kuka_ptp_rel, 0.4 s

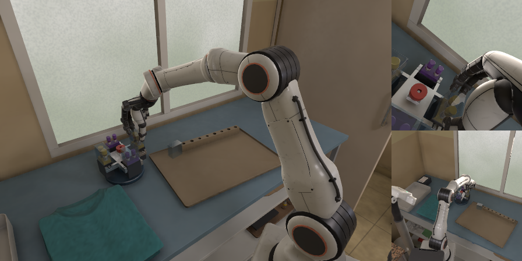R joints 15 26 87 -9 33 -7, 761 -170 163, 2 1 -100, 96 -29 2, 52, tips 20 30 176, 34 102 178, 9 103 178, -15 61 79, -31 59 72. Torso joints 513. Base. Camera 121 467 709, 42 -74 -52, -87 -50 1

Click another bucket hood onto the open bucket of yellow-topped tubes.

PTP_REL {A1 0.03, A2 -0.43, A3 -0.73, A4 -0.04, A5 1.16, A6 -0.57}
GRIP(36.6)
